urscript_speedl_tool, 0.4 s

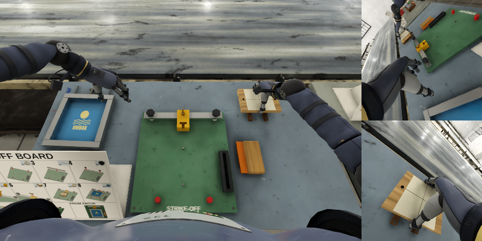R 348 649 482, -1 100 0, 1 0 100, 96, tips 16 -18 120, 21 113 120, 4 112 123, -12 112 119, -28 104 102. L -259 551 418, 0 100 0, -100 0 4, 77, tips 21 -5 127, 21 -107 124, 4 -86 125, -11 -71 121, -25 -54 105. Base. Head 2 60. Camera 705, 0 87 50, 100 0 0

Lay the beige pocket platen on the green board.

speedl(in_tool([0.000, 0.000, 0.000, 0.00, 0.00, 0.00]), a=5) # right
rq_move(0) # right
set_thumb([0.000, 0.000, 0.000]) # right
set_index([0.000, 0.000, 0.000]) # right
set_middle([0.000, 0.000, 0.000]) # right
set_ring([0.000, 0.000, 0.000]) # right
set_little([0.000, 0.000, 0.000]) # right
speedl(in_tool([0.000, 0.000, 0.000, 0.00, 0.00, 0.00]), a=5) # left
rq_move(1) # left
set_thumb([-0.006, 0.016, -0.005]) # left
set_index([0.000, 0.000, 0.000]) # left
set_middle([-0.001, -0.023, -0.001]) # left
set_ring([-0.002, -0.010, -0.001]) # left
set_little([-0.001, -0.030, -0.012]) # left
set_base([0.000, 0.000, 0.000])
set_head([0.00, 0.00])
